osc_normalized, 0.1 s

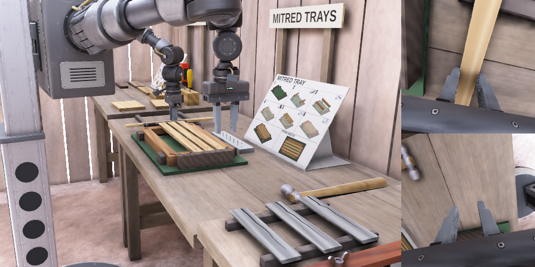R 344 -430 187, 0 0 -100, -99 16 0, 32. L 525 299 40, 0 0 -100, 12 99 0, 29. Base. Camera -176 -1259 434, 46 85 -26, 88 -47 0

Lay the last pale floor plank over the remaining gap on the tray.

[0.000, 0.000, 0.000, 0.000, 0.000, 0.000, 0.42, -0.036, -0.064, 0.090, 0.001, 0.001, -0.097, 0.68, 0.000, 0.000, 0.000]
